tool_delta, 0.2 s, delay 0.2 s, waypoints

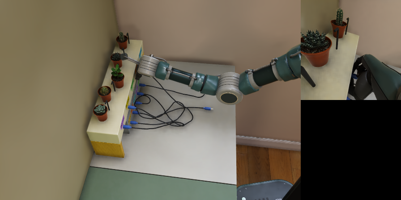R -111 1006 936, -37 93 10, 26 0 97, 5, tips 15 33 106, 18 61 109, 6 45 63, -10 43 56, -22 42 51. Base. Camera 1134, -4 79 61, 100 5 0

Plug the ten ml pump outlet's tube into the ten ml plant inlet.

R494500496500500499505t501497500i500505499m500499505r500500503l500500503 B500500500
